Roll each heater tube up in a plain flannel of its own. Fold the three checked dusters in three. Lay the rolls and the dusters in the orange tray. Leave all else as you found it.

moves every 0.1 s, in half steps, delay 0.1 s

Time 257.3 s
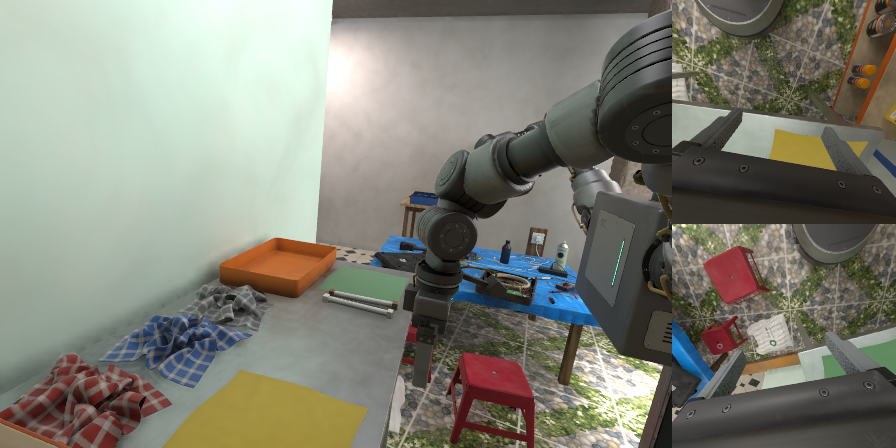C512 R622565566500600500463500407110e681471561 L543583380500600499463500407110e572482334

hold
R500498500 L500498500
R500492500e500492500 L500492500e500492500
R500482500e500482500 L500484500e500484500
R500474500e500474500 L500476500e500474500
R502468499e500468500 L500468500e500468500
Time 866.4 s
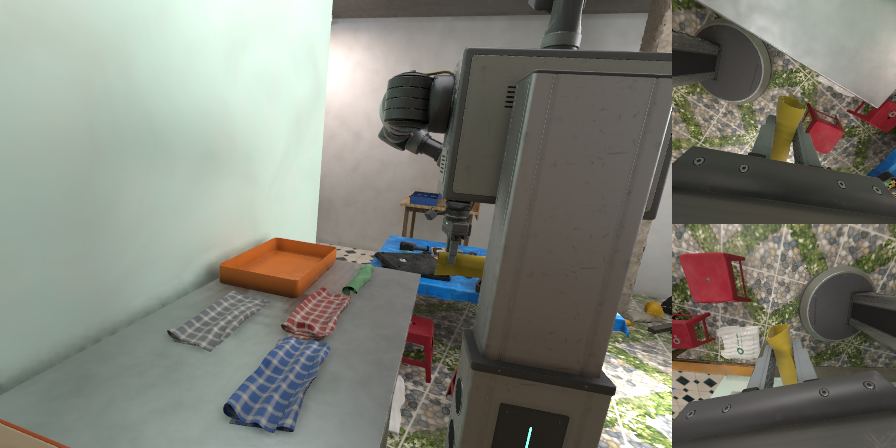C512 R639580514500600500496500400024e694486515 L592580516500600500504500600024e547485545

B509500500
B510500500
B511500500
B511500499
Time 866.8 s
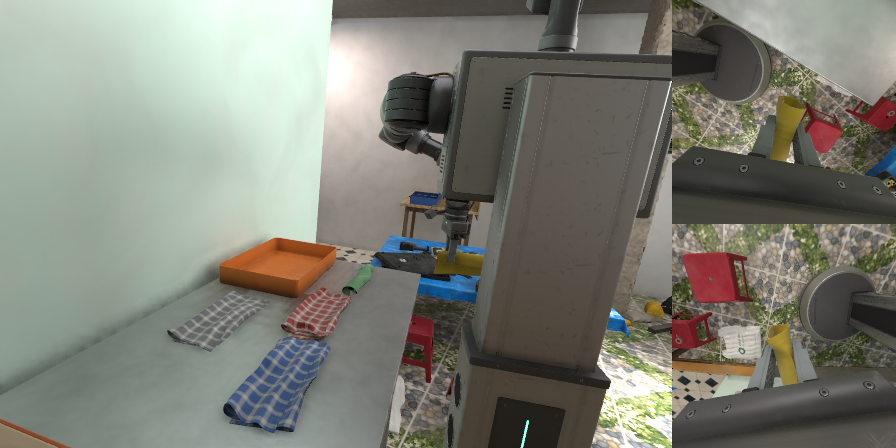C512 R640580518500600500496500400024e695486520 L593580520500600500504500600024e548485550

B510500499
B509500500
B508500500
B507500500
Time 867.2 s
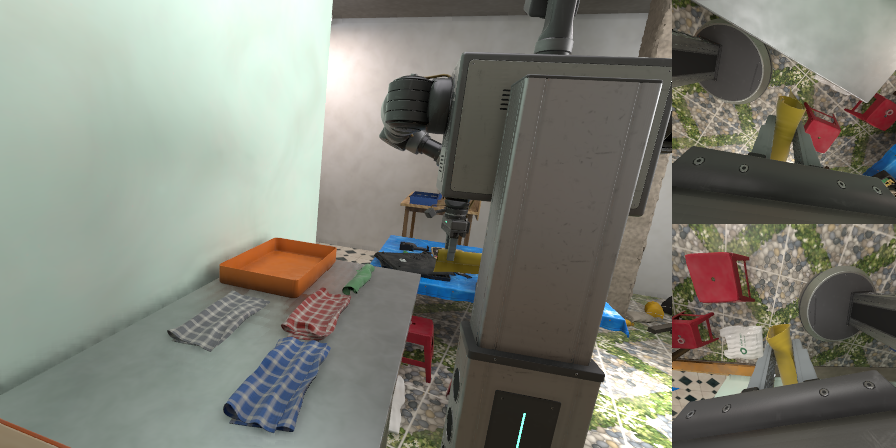C512 R641580521500600500496500400024e695486523 L594580523500600500504500600024e549485553

B506500500
B504500500
B503500500
hold
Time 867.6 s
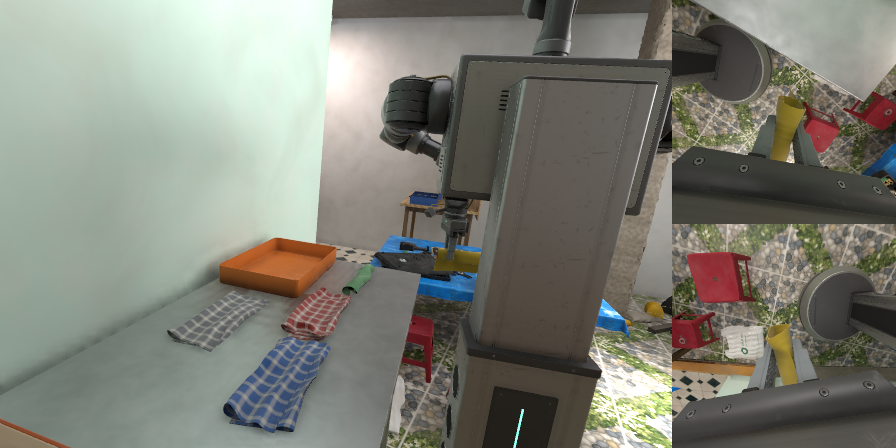C512 R641580524500600500496500400024e696486525 L595581526500600500504500600024e549485555

hold
B502500500
B504500500
B506500500
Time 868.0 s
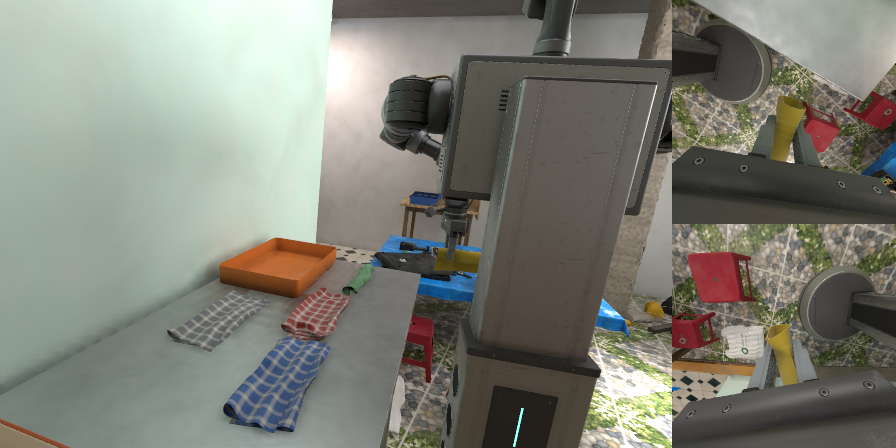C512 R642580524500600500496500400024e696486526 L595580526500600500504500600024e549485556

B507500500
B508500500
B509500500
B510500500
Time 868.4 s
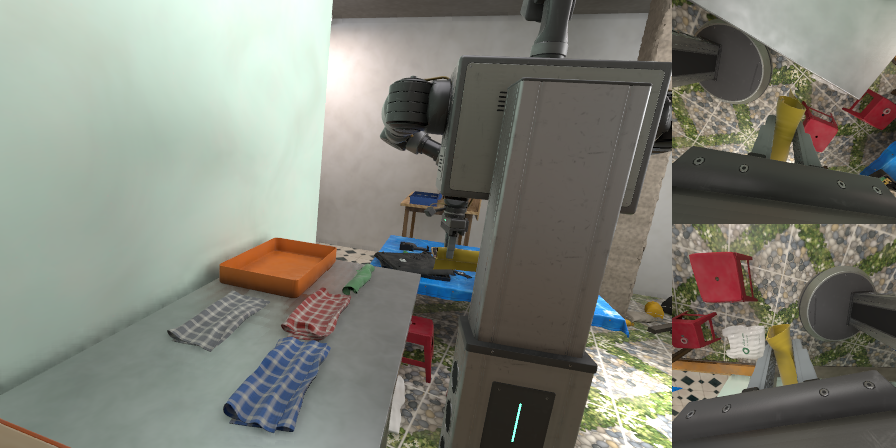C512 R642580528500600500496500400024e697486530 L595580530500600500504500600024e550485560

B510500500
B510500500
B511500500
B510500500
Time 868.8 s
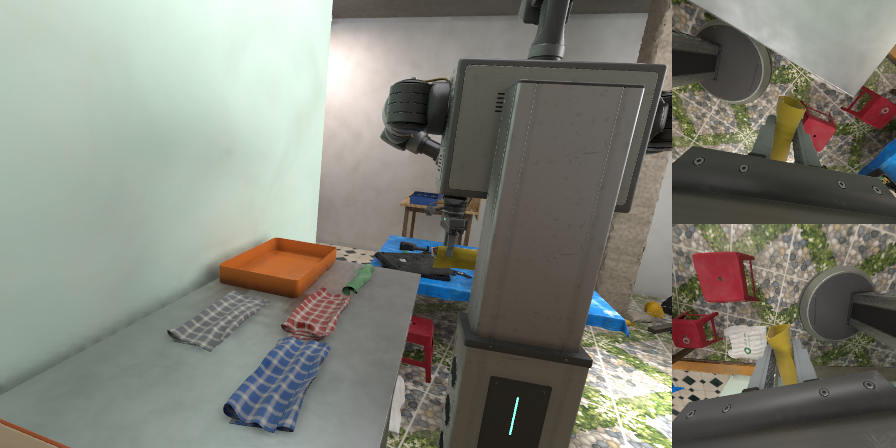C512 R643580532500600500496500400024e698486534 L596580534500600500504500600024e551485564

B509500500
B508500500
B507500500
B506500500
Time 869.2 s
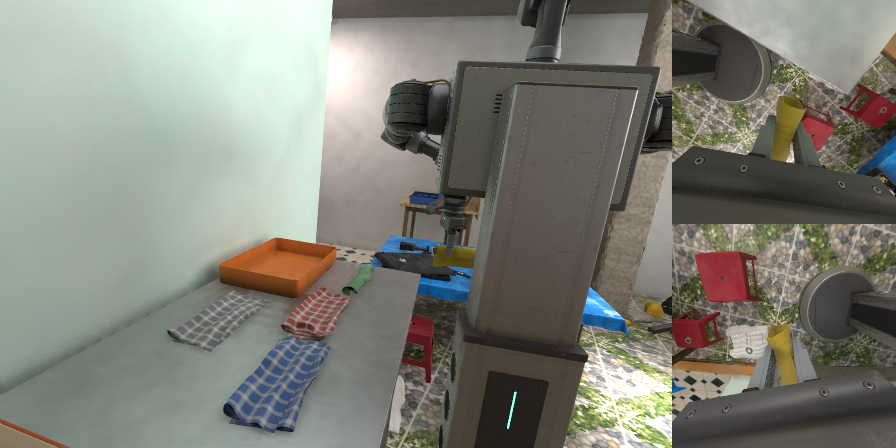C512 R644580536500600500496500400024e698486537 L597580538500600500504500600024e552485567

B504500500
B503500500
hold
B501500500
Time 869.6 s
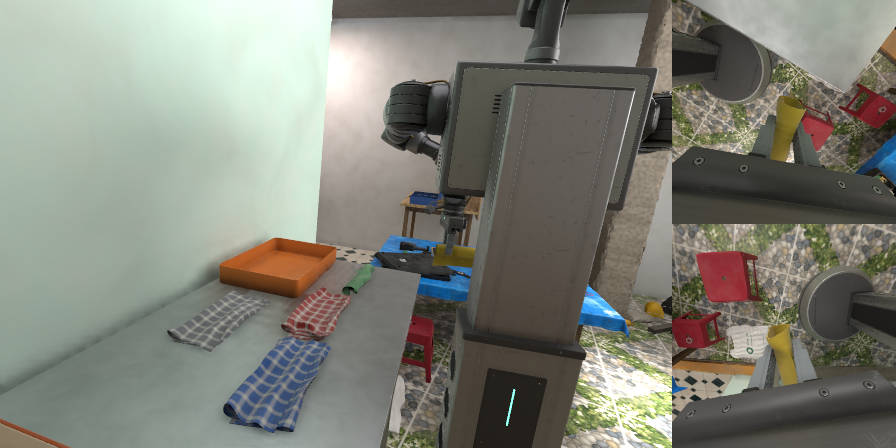C512 R644580537500600500496500400024e699486539 L597580539500600500504500600024e552485569

B502500500
B504500500
B506500500
B507500500
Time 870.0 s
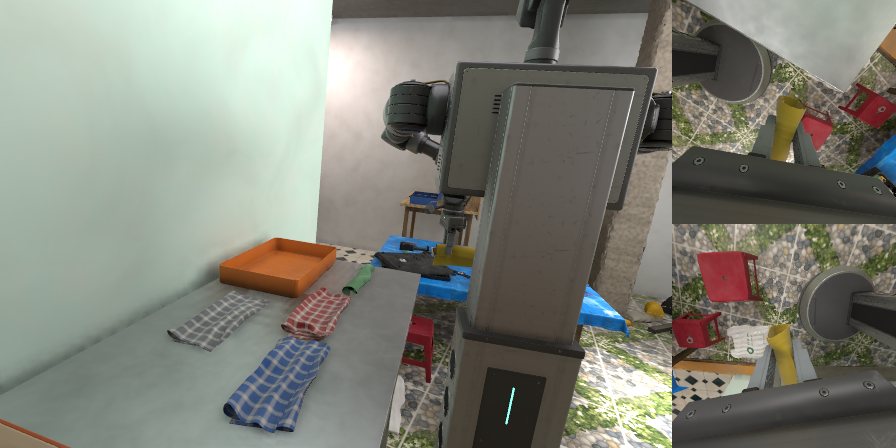C512 R644580538500600500496500400024e699486540 L598580540500600500504500600024e552485570

B508500500
B509500500
B510500500
B511500500
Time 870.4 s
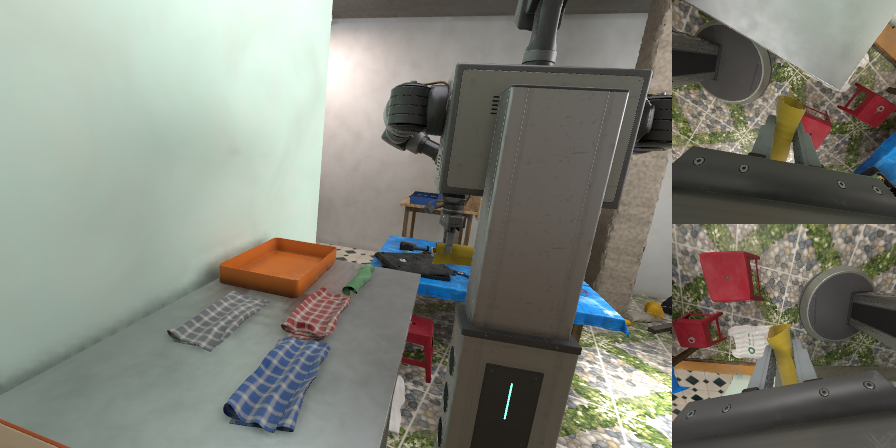C512 R645580542500600500496500400024e700486543 L598580544500600500504500600024e553485573

B511500500
B510500500
B509500500
B509500500
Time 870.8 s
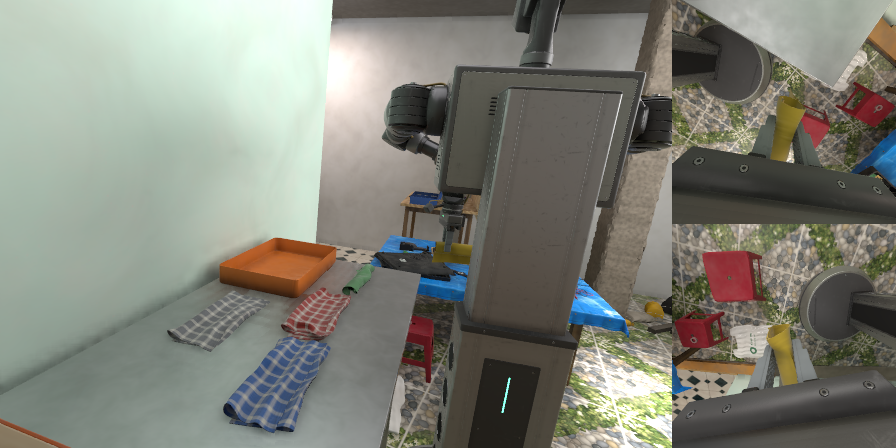C512 R646580547500600500496500400024e701486548 L599581549500600500504500600024e554485578

B508500500
B507500500
B506500500
B504500500
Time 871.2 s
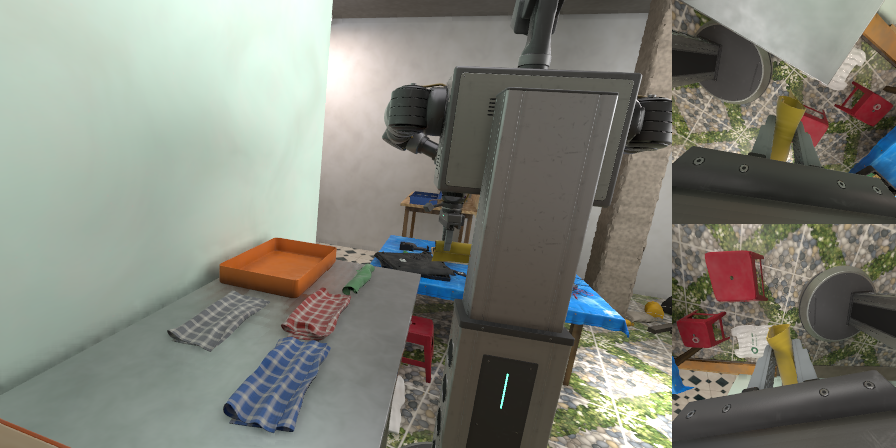C512 R647580550500600500496500400024e701486551 L600580552500600500504500600024e555485581

B502500500
hold
B502500500
B504500500
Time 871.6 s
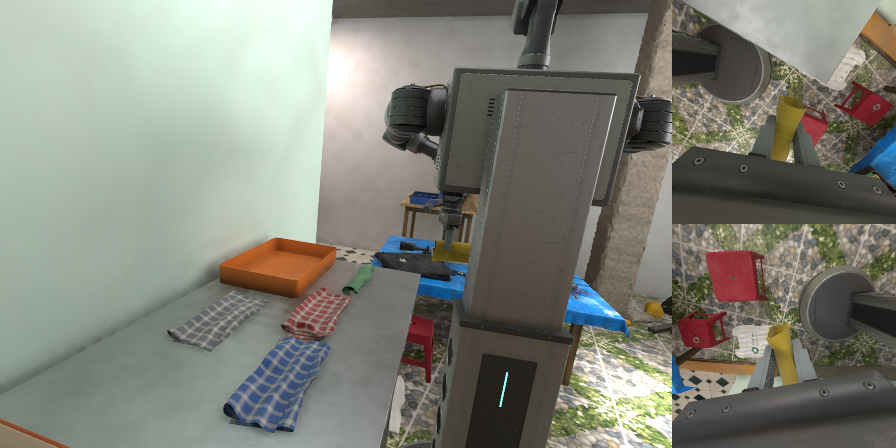C512 R647580550500600500496500400024e701486552 L600580552500600500504500600024e555485582

B505500500
B507500500
B509500500
B510500500
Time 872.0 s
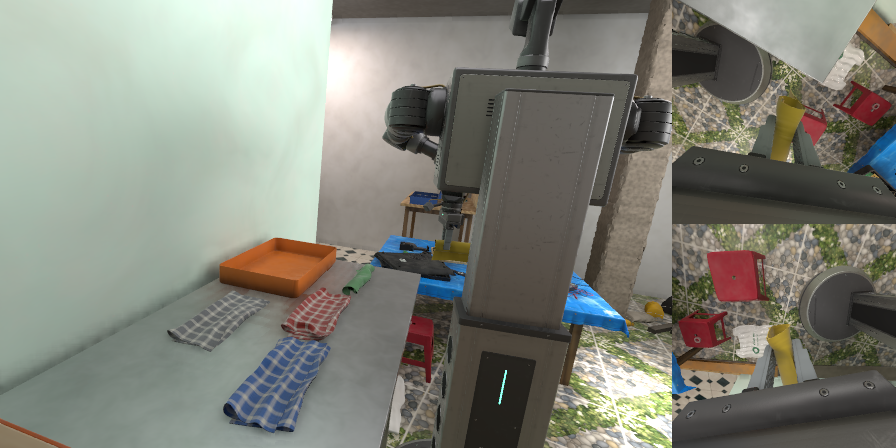C512 R647580553500600500496500400024e702486555 L601580555500600500504500600024e555485585

B509500500
B510500500
B510500500
B509500500
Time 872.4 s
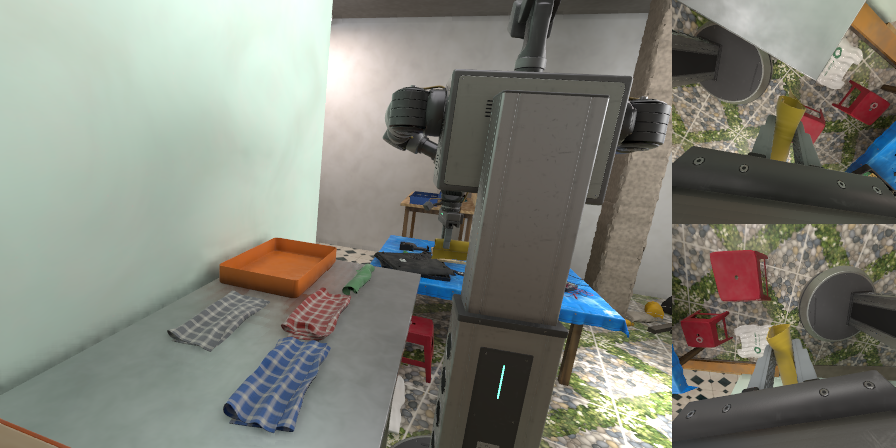C512 R648580557500600500496500400024e703486559 L601580559500600500504500600024e556485589

B507500500
B506500500
B505500500
hold
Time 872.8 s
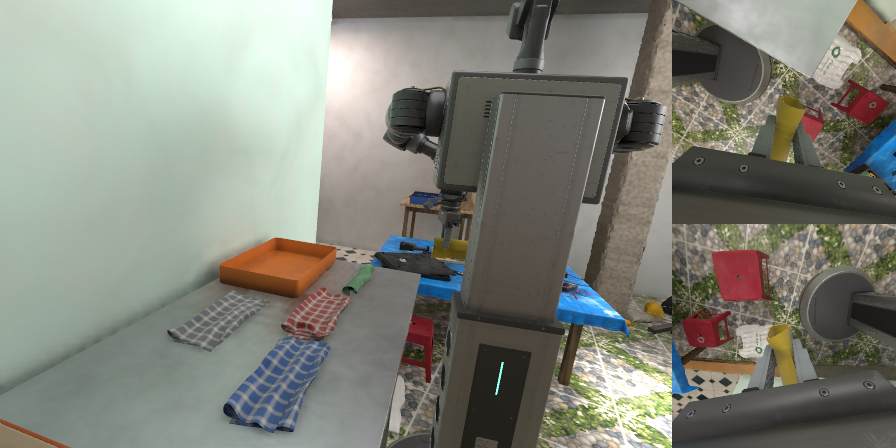C512 R649580560500600500496500400024e703486561 L602580562500600500504500600024e557485591

hold
B500500502
B500500505
B500500508
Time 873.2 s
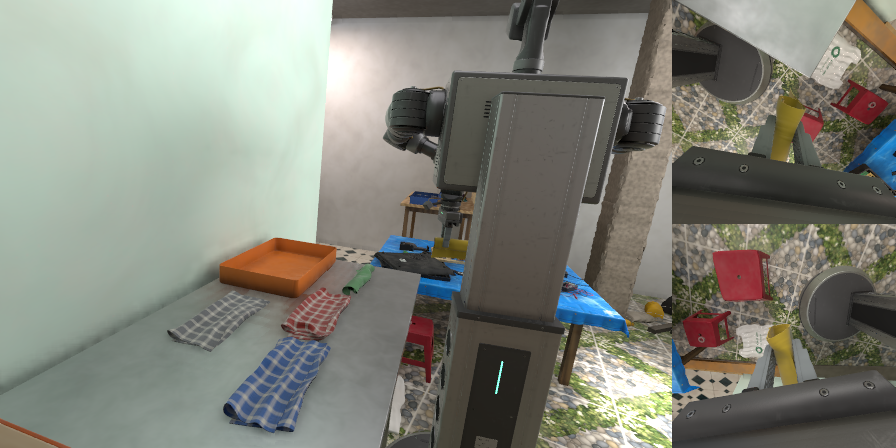C512 R648580560500600500497500400024e703486562 L602580562500600500503500600024e556485592

B500500510
B501500512
B501500514
B501500516
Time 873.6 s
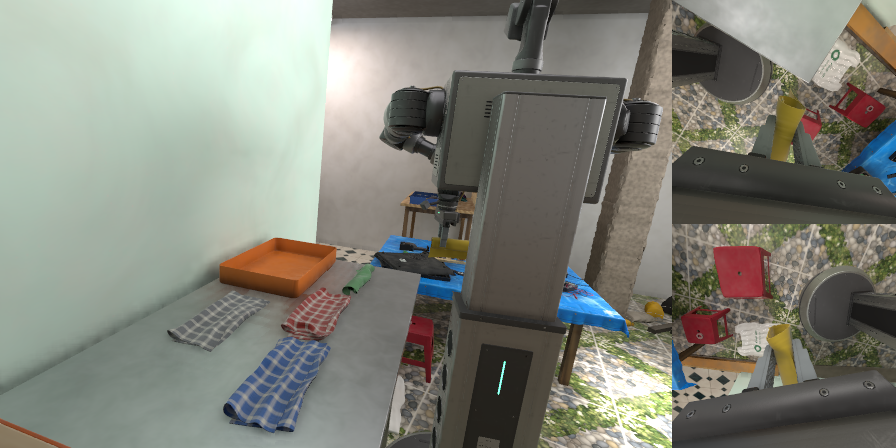C512 R645580562500600500500500400024e700486566 L598580562500600500500500600024e552485590

B500500516
B500500517
B501500517
B501500517
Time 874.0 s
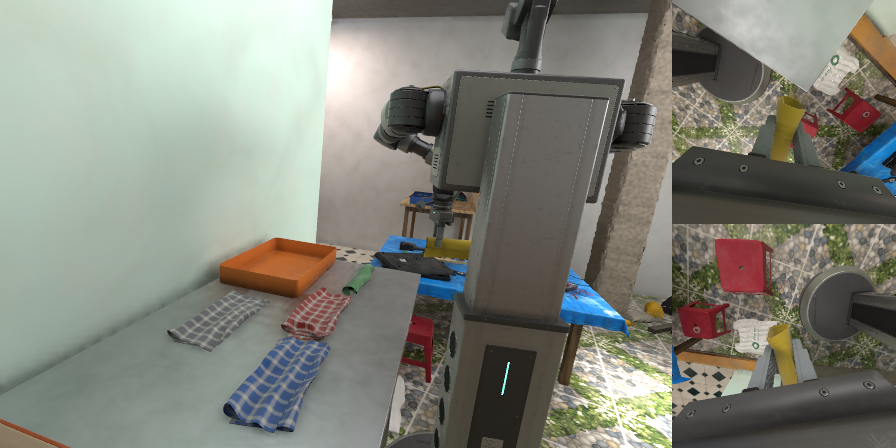C512 R640580564500600500505500400024e695486570 L594580562500600500495500600024e546485587

B501500517
B500500516
B500500514
B500500512
